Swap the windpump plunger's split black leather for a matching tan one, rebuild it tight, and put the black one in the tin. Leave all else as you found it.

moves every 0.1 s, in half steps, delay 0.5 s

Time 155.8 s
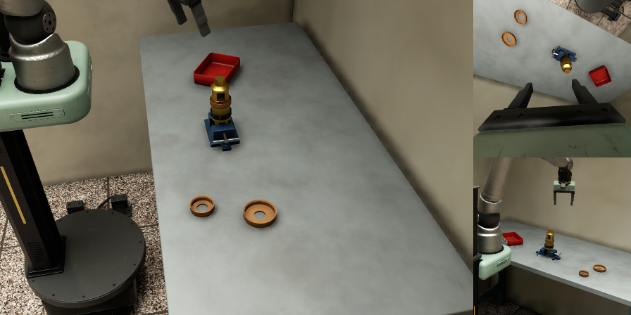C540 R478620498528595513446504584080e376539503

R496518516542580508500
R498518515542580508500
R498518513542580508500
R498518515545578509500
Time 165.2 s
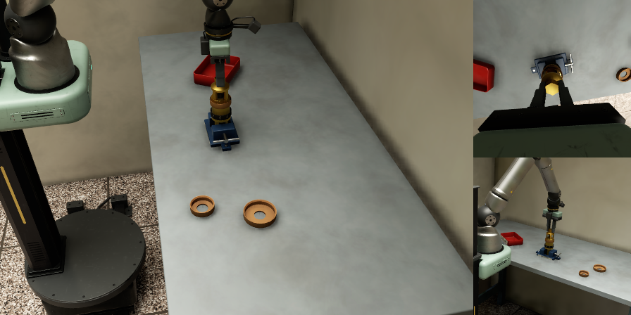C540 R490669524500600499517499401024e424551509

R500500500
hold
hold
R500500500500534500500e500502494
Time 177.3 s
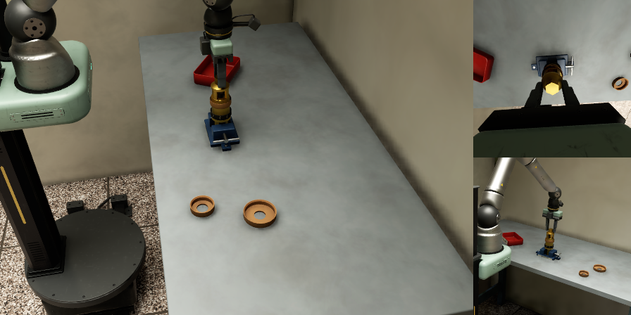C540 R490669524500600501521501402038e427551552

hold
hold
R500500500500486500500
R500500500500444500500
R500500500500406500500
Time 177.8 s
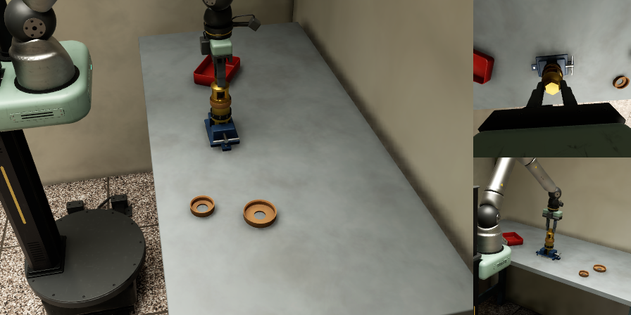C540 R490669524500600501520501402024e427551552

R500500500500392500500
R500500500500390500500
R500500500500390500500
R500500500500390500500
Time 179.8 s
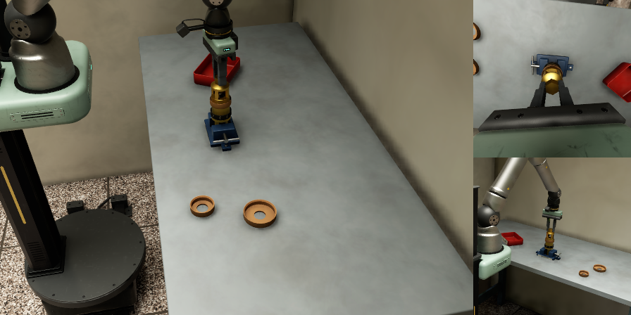C540 R490668524500600500453500589024e424547526

R501500502500390500500
R501500502500390500500
R501500502500390500500
R501500502500390500500
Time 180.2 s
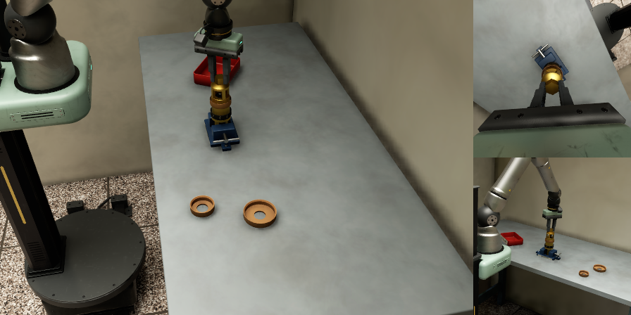C540 R490668524500600500403500525024e424548520

R501500502500390500500
R501500502500390500500
R501500502500390500500
R501500502500404500500e501520449
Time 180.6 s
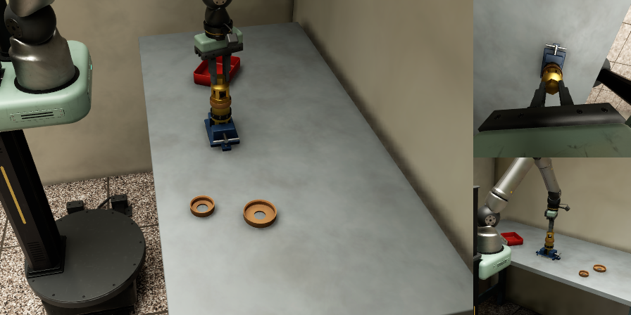C540 R490668524500600500417500444024e424549513

R501500502500446500500
hold
R501500502500498500500
hold
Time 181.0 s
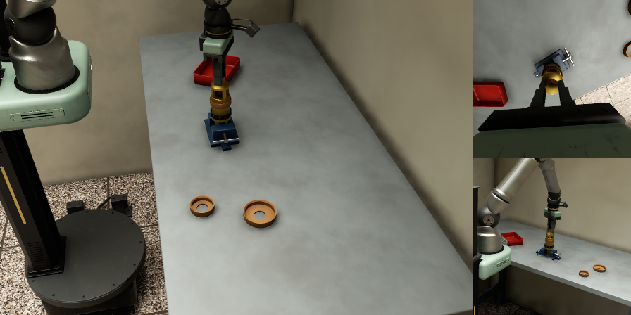C540 R490668524500600500485500401024e423551505

hold
R501500502500500500514
hold
hold
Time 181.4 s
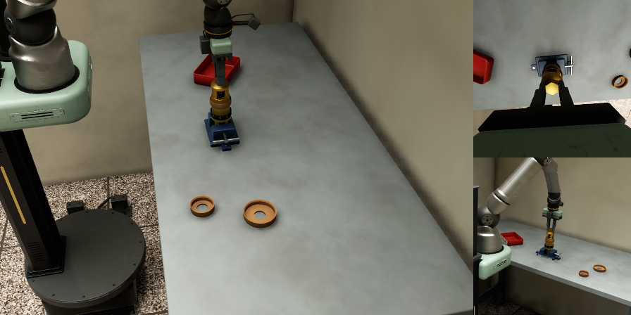C540 R490668524500600500520500402024e423554499

hold
R499502498500516500500
R500500500501556502500
R500500500501594502500
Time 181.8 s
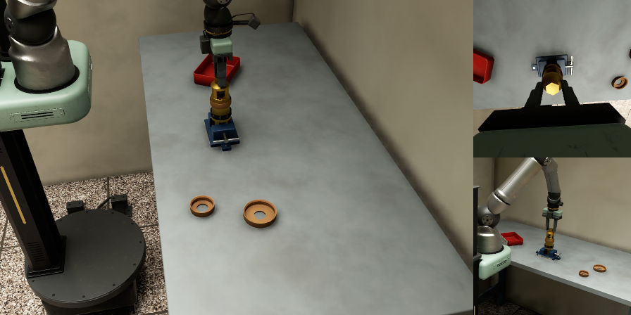C540 R490668524500600500521500402038e423554499

R500500500500608500500
R498500501499610498500
R498500501500610500500
R500500500500610500500
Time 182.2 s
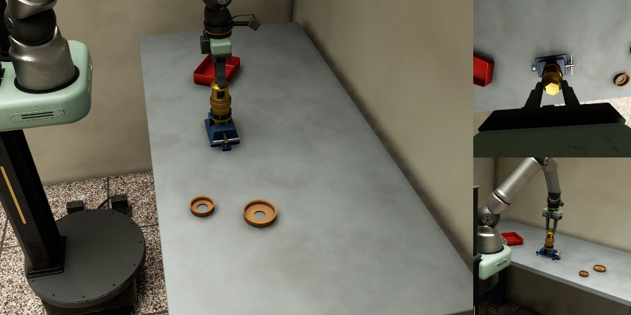C540 R490668524500600500510500401038e423554499

R502500499500610500500
R500500500500610500500
R500500500499608503500
R500500500499608503500
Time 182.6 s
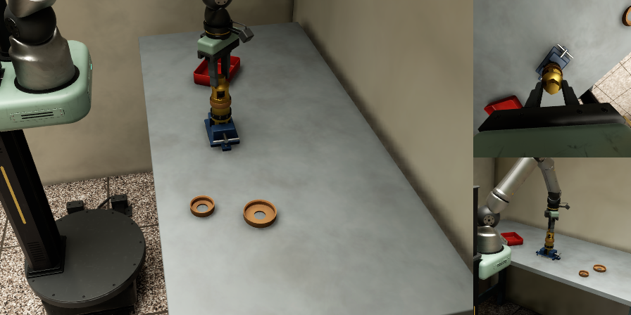C540 R490668524500600500435500424038e423551507

R500500500500610500500
R500500500500610500500
R500500500500610500500
R500500500500610500500
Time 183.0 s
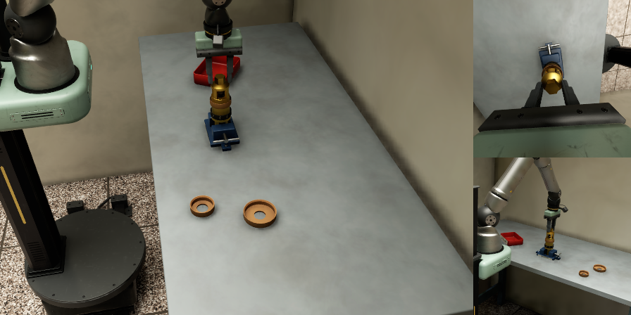C540 R490668524500600500400500498038e424549514

R500500500500610500500
R500500500498608501500
R500500500500608500500
R500498500500610500500
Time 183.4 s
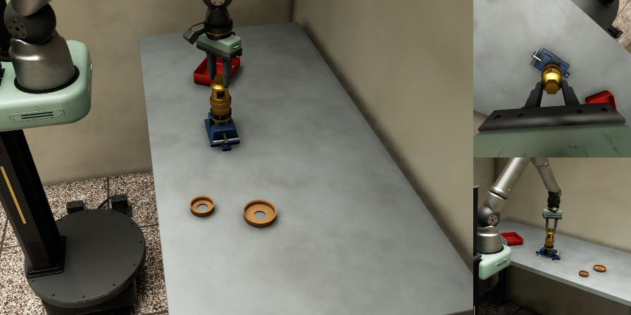C540 R490668524500600500431500573038e424548521

R500500500500612500500
R500500500500610500500
R500500500500610500500
R500500500500610500500
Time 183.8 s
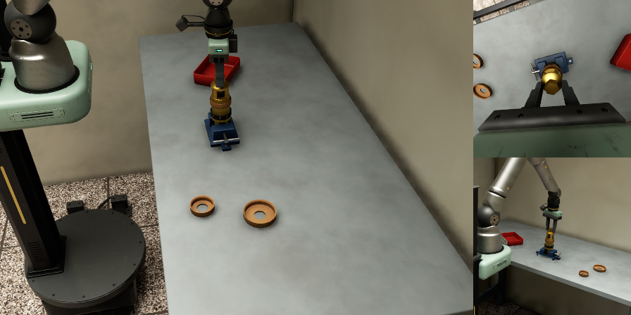C540 R490668524500600500508500600038e424547528

R500500500500610500500
R500500500500608500500
R500502500501608502500e503506522
R500502500501610502500
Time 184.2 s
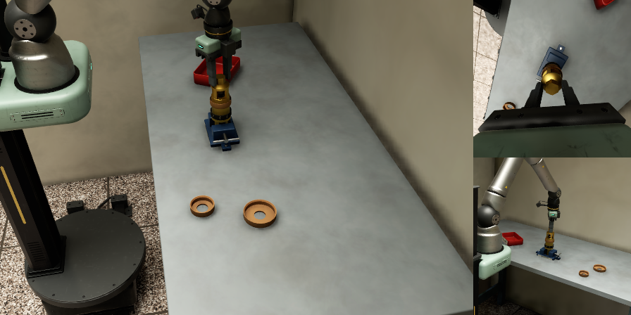C540 R490668524500600500580500561038e425547534

R499500498500610500500
R500498500497606499500
R500500500498594501500
R500500500500578500500
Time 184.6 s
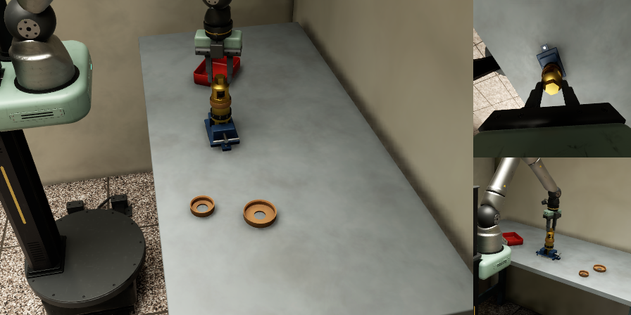C540 R490668524500600500598500482038e425548540

R500500500500556500500
R500500500500534500500
R500500500500514500500
R500500500500504500500
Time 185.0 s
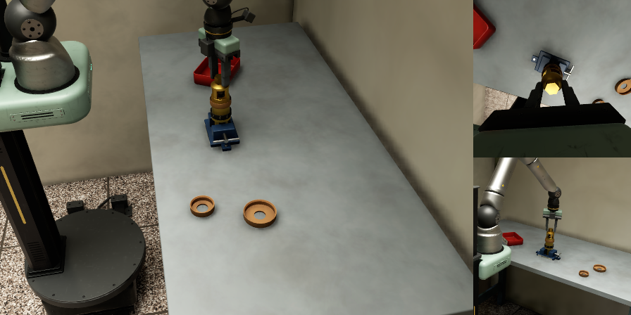C540 R490668524500600500555500416038e426550546

hold
hold
R500500500500498500462
hold
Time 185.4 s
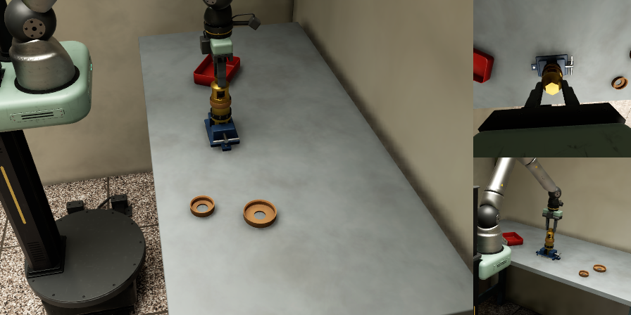C540 R490668524500600500520500402038e427551551

hold
hold
R500500500500486500500
R500500500500444500500
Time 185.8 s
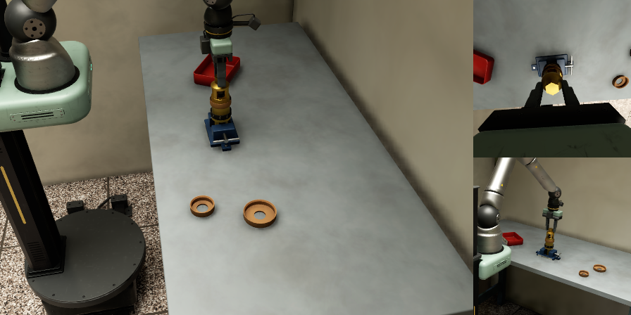C540 R490668524500600500520500402038e427551551

R500500500500408500500
R500500500500392500500
R500500500500390500500
R500500500500390500500
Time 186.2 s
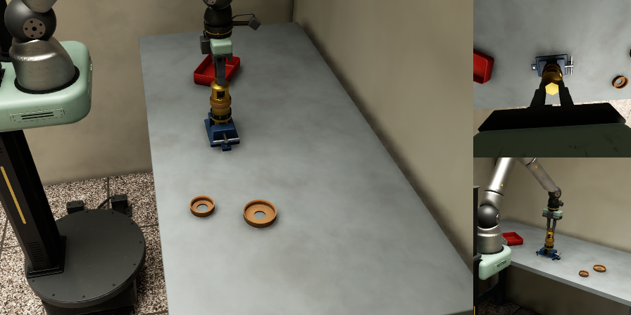C540 R490668524500600500521500402024e426551551

R500500500500390500500
R500500500500390500500
R500500500500390500500
R500500500500390500500
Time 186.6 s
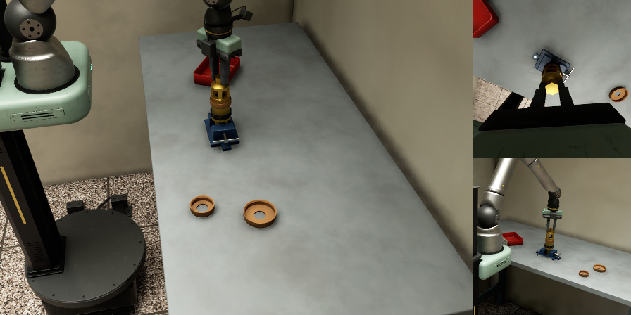C540 R490668524500600500578500438024e426550546

R500500500500390500500
R500500500500390500500
R500500500501390502500
R500500500501390502500
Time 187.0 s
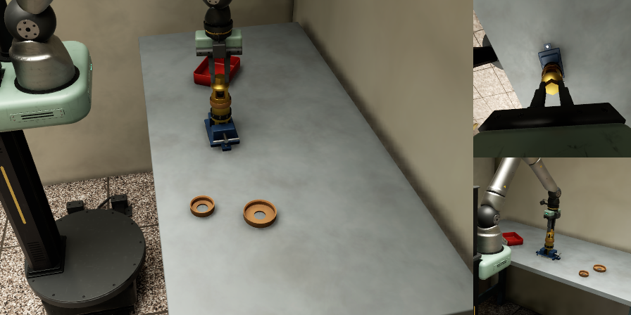C540 R490668524500600500599500517024e425548539

R500500500501390502500
R501502502500390500500
R501502502500390500500
R501502502501390502500
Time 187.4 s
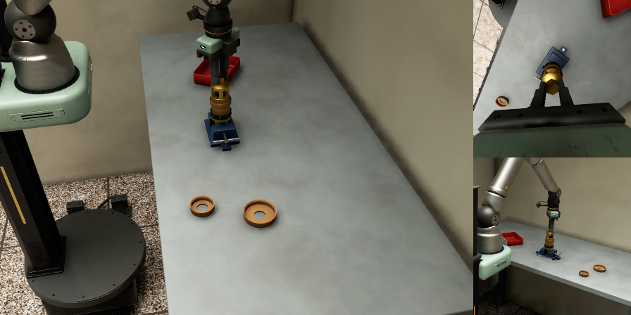C540 R490668524500600500554500584024e424548533

R501502502500390500500
R501502502500390500500
R501502502500390500500e501504464
R501502502500390500500
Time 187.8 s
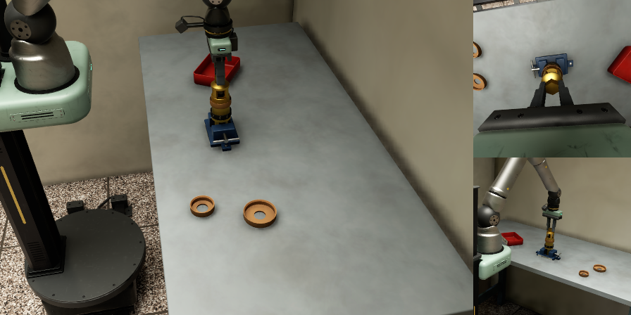C540 R490668524500600500473500596024e424547527

R501502502500390500500
R501502502500390500500
R501502502500390500500
R501502502500390500500
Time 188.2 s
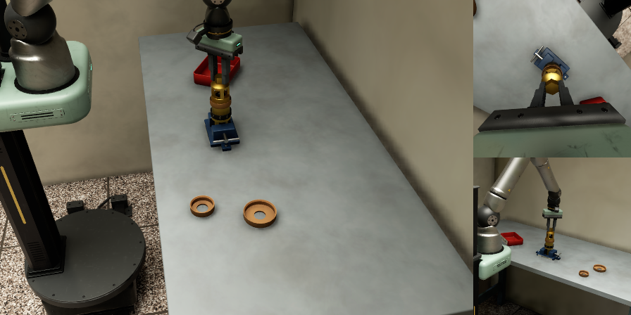C540 R490668524500600500410500544024e424548521

R501502502500390500500
R501502502500390500500
R501500502500390500500
R501500502500390500500
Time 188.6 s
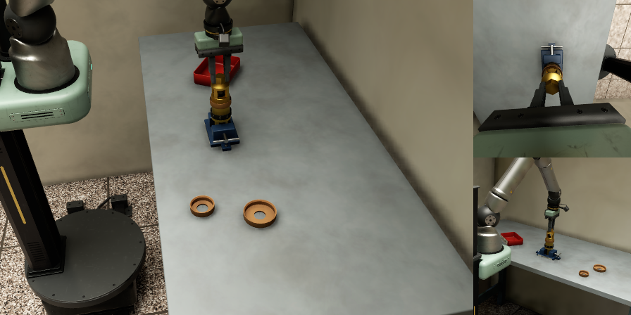C540 R490668524500600500407500463024e423549513

R501498502501398502500e501522448
R501496502501426502500e500528439
R501494502502452499500e499528442
R501492502502468499500e497524451
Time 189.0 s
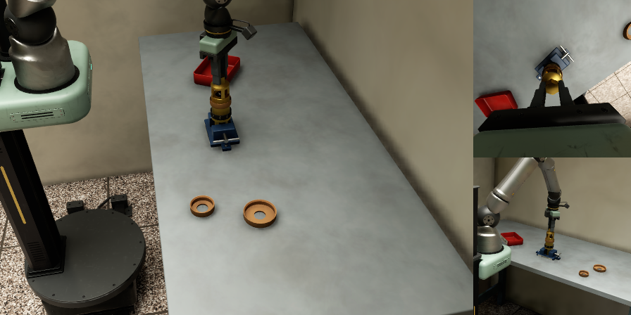C540 R490668524500600500465500406024e423551506

R500492500502478499500e497520463
R500496500500488500500e498512480
hold
hold
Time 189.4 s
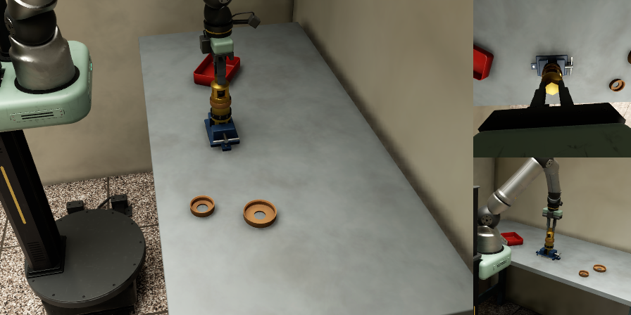C540 R490668524500600500530500404024e423555495

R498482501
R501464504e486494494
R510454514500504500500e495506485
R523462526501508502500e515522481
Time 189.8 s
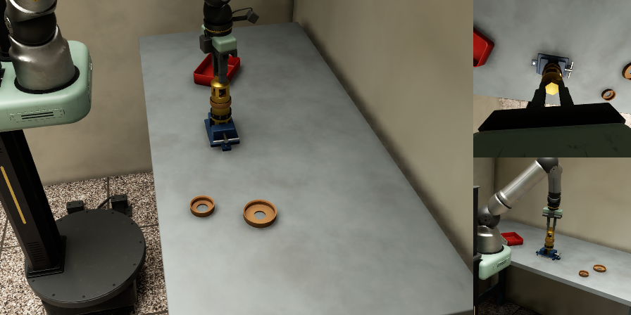C540 R490667524500600500543500410024e423560487

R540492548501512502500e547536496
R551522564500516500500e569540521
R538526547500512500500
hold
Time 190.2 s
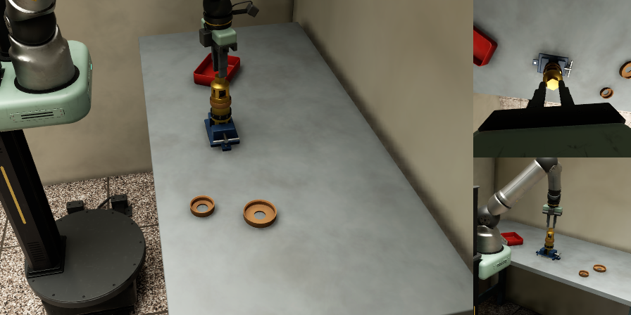C540 R490662525500600500543500410026e421559487

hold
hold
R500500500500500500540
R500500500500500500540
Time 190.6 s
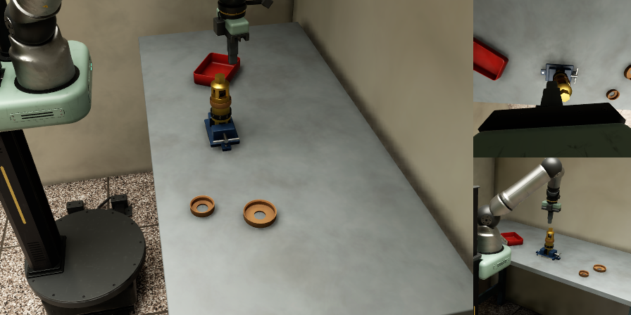C540 R499661535500600500534500406000e430565487

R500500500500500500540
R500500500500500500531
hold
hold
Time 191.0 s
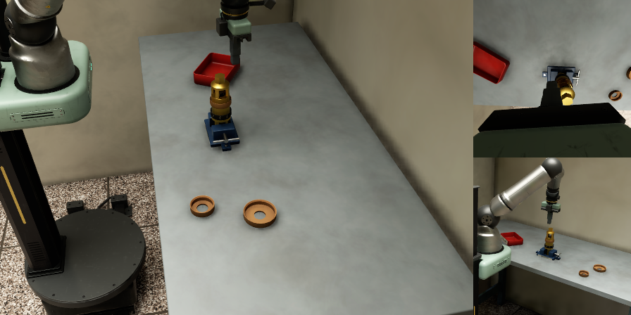C540 R500662536500600500533500406000e432567488

hold
hold
R490498486500498500478
R476496470500494500500
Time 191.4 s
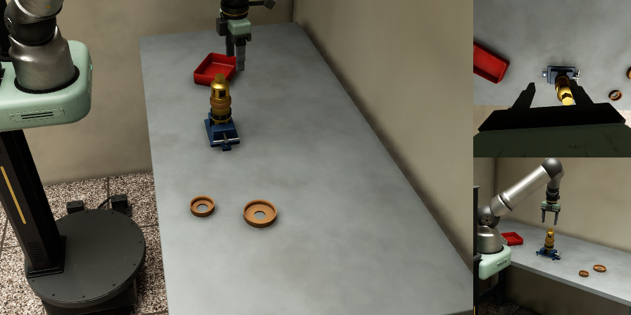C540 R500662536500600500533500406070e432567488

R460496452500488500500
R456504445500484500500
R466520458500488500500
R483534480500494500500
R496532495
R499518498
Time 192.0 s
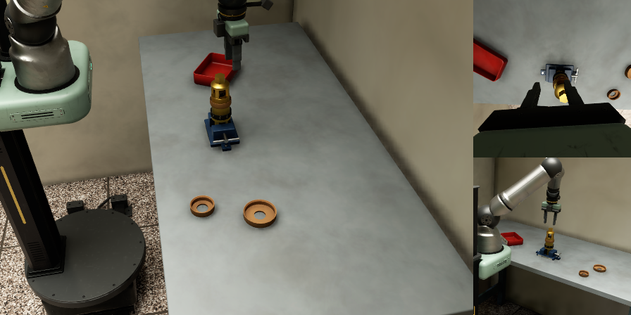C540 R497661533500600500535500406048e429565486

R500508500
hold
hold
R500500500500500500460
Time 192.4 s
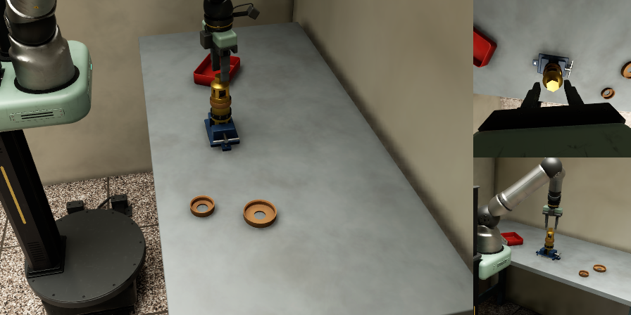C540 R490665524500600500543500410048e423565480

R500500500500500500460
R500500500500500500460
R500498500500500500476
hold
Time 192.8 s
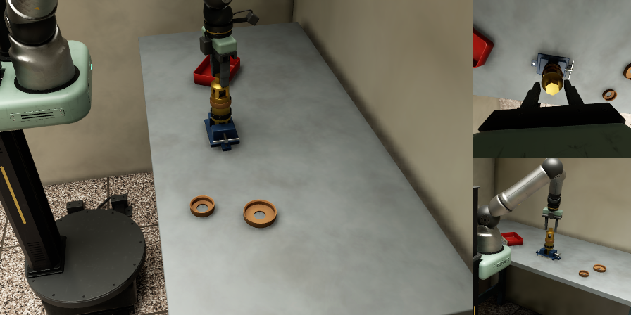C540 R490668524500600500543500410048e424566480

hold
hold
hold
hold
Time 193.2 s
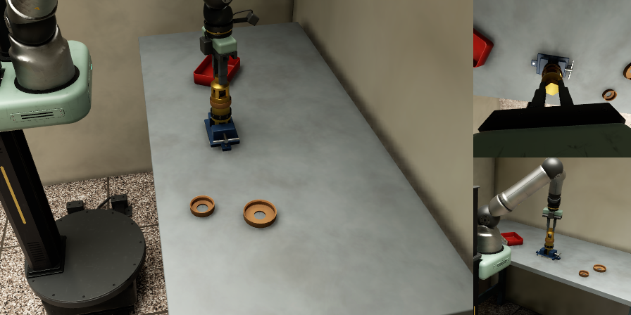C540 R490668524500600500543500410024e424566480

hold
R500494500
R500490500
R500486500
R500482500
R498500501
hold
R500506500
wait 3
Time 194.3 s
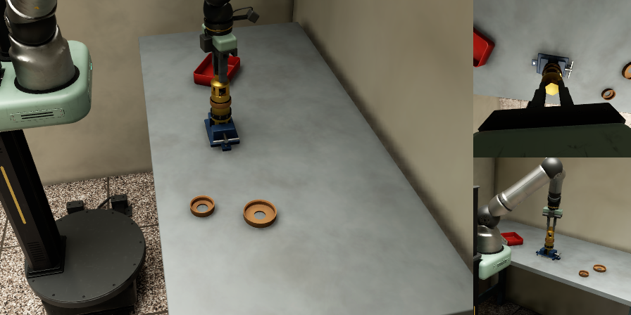C540 R490666524500600500543500410024e423565480

R500498500500482500500e500512485
R498498501500466500500e504540459
R498498501500464500500e508574432
R499498503502464499500e513612414
R501496502502468499500e519642412
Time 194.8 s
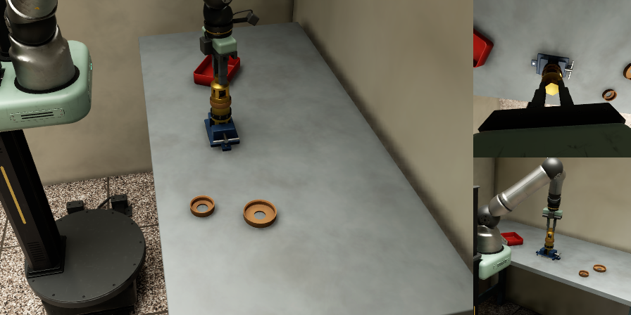C540 R490668524500600500543500410024e424565480

R501496504500474500500e522636435
R501496504500482500500e521616460
R502494506502486499500e521614473
R501492510502484499500e531648484
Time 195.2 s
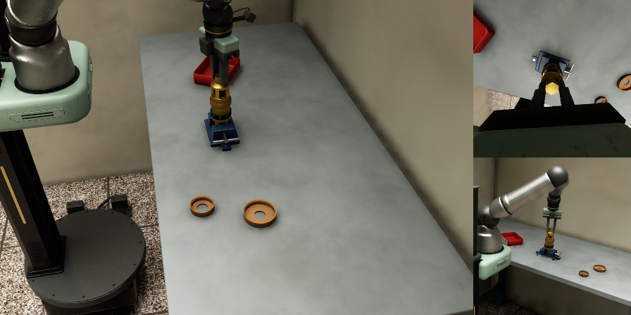C540 R490668524500600499560500420026e425574472

R502492506502486499500e538686501
R500494500e531668518
R500494500e515594516
R500492500e507528508
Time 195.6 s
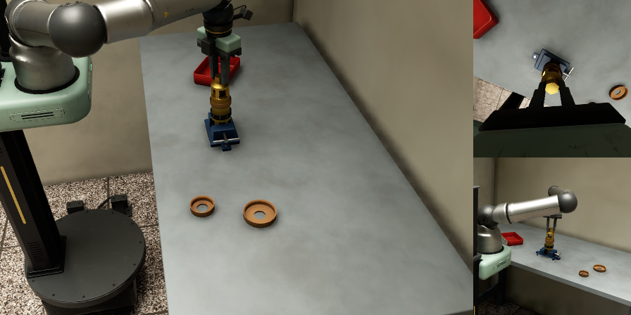C540 R490668524500600499571499430027e429601458

hold
hold
hold
hold
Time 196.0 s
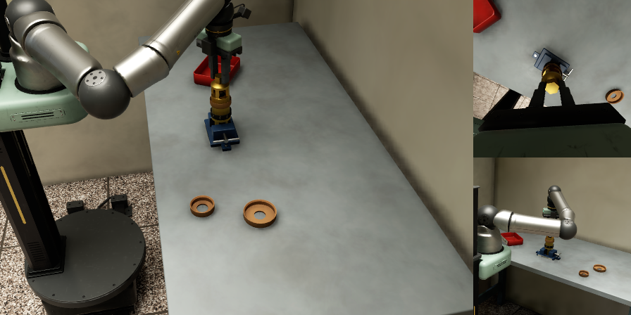C540 R490667524500600499575499434027e435635457

R500496500
R500492500e503506503
R500490500e506506506
R501490502e503494501
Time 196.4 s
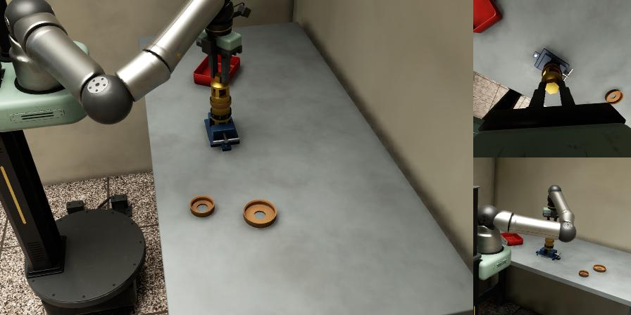C540 R490666524500600500576500435027e436639458

R500484500e499478496
R500484500e499476496
R500486500e499478498
R500488500e496480495
R500488500e496480495
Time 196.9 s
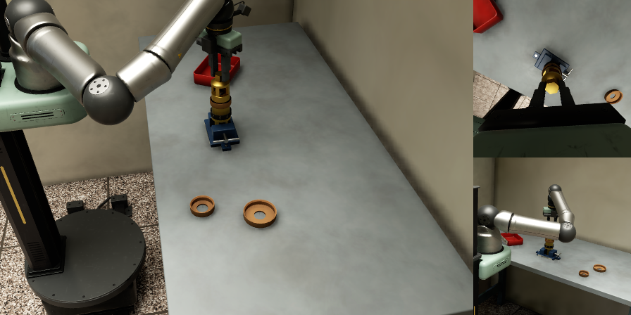C540 R490666524500600500576500435027e436640459

R498488501e499486498
R498486501e501486496
R500488500
R502492499
